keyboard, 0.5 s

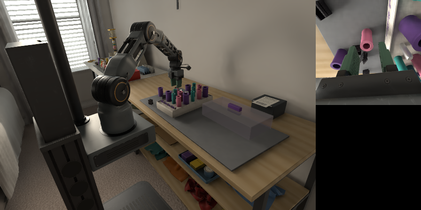R 86 412 1152, 0 100 -1, 61 -1 -79, 41. Base. Camera 510, -4 43 90, 100 8 0

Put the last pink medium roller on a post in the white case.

> a2 f8 w2
